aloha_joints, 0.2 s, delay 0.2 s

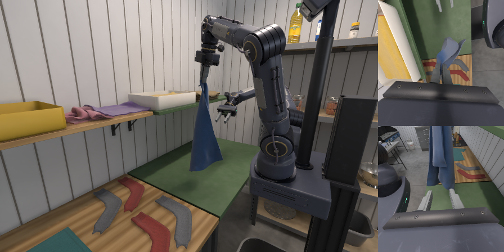R joints 50 41 67 114 6 42 -87, 398 -34 338, -4 88 -47, 100 4 0, 43. L joints 11 9 48 73 -28 100 -76, 409 164 569, 20 -5 -98, -94 27 -21, 5. Torso joints 590. Base. Camera -36 909 585, 55 -79 -27, -82 -58 1
[0.187, 0.156, 0.838, 1.278, -0.481, 1.744, -1.333, 0.05, 0.868, 0.716, 1.178, 1.989, 0.107, 0.736, -1.511, 0.39, 0.590, 0.000, 0.000, 0.000]

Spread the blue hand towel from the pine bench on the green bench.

[0.224, 0.164, 0.852, 1.280, -0.441, 1.745, -1.563, 0.00, 0.853, 0.830, 1.177, 2.016, 0.109, 0.672, -1.567, 0.36, 0.590, 0.000, 0.000, 0.000]
